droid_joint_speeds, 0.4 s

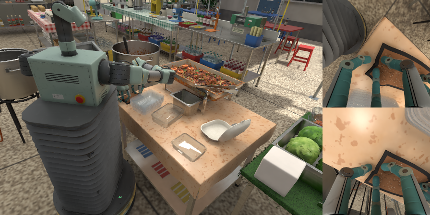R joints 67 38 -77 98 -144 109 60, 498 -200 717, 0 0 -100, -79 61 0, 28, tips 0 -20 146, 20 11 146, -21 12 146. L joints 76 -3 -97 94 -137 103 90, 382 -111 717, 0 0 -100, 92 39 0, 27, tips 0 21 146, 19 -11 146, -19 -11 146. Torso joints 252. Camera -740 -488 1449, 82 7 -56, 12 -99 5

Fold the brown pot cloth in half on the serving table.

[0.00, 0.00, 0.00, 0.03, -0.01, 0.01, 0.02, 0.90, 0.000, 0.016, 0.000, -0.008, -0.007, -0.002, 0.013, -0.008, -0.001, 0.00, -0.02, 0.00, -0.04, 0.01, -0.01, -0.02, 0.89, 0.000, -0.010, 0.001, -0.011, 0.007, 0.000, 0.011, 0.004, 0.002, 0.000]
